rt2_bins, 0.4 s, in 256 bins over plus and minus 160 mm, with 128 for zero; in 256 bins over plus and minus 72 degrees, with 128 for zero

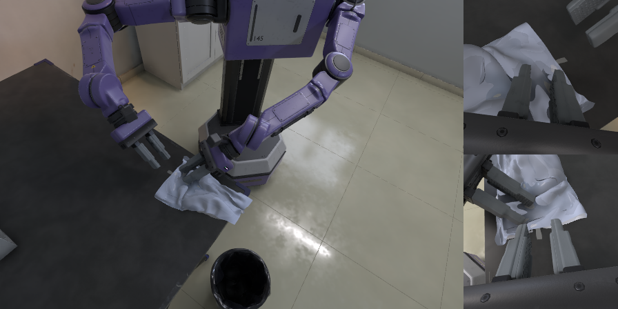R 501 -402 783, 55 52 -66, 69 -73 0, 25. L 528 -336 741, 16 -83 -53, -98 -19 0, 25. Camera 884 -335 1342, -55 18 -82, 19 98 9

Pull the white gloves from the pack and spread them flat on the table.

0 128 128 128 128 128 128 186 128 128 128 127 128 128 198
